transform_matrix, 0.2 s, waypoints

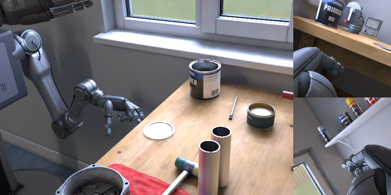R 708 -28 1352, 7 98 -18, 93 0 37, 114, tips 18 -13 147, 25 124 148, 5 125 149, -15 125 145, -33 123 122. L 623 200 805, 63 -57 -52, -75 -62 -23, 106, tips 18 5 149, 28 -118 150, 8 -120 150, -12 -48 78, -25 -46 71. Camera 1302 -610 1503, -50 72 -48, 84 54 -7
right matrix: -0.358 0.931 0.074 0.708 0.190 -0.005 0.982 -0.028 0.914 0.365 -0.175 1.352; gripper: 0.114; thumb: 0.018 -0.013 0.147; index: 0.025 0.124 0.148; middle: 0.005 0.125 0.149; ring: -0.015 0.125 0.145; little: -0.033 0.123 0.122
left matrix: 0.187 -0.751 0.633 0.623 -0.540 -0.617 -0.572 0.200 0.820 -0.235 -0.521 0.805; gripper: 0.106; thumb: 0.018 0.005 0.149; index: 0.028 -0.118 0.150; middle: 0.008 -0.120 0.150; ring: -0.012 -0.048 0.078; little: -0.025 -0.046 0.071

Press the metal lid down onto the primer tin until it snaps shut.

right matrix: -0.359 0.931 0.074 0.708 0.190 -0.004 0.982 -0.029 0.914 0.366 -0.175 1.352
left matrix: 0.182 -0.775 0.605 0.639 -0.658 -0.554 -0.511 0.191 0.731 -0.305 -0.611 0.861; gripper: 0.102; thumb: 0.018 -0.002 0.150; index: 0.028 -0.114 0.150; middle: 0.008 -0.116 0.149; ring: -0.012 -0.048 0.077; little: -0.025 -0.047 0.069
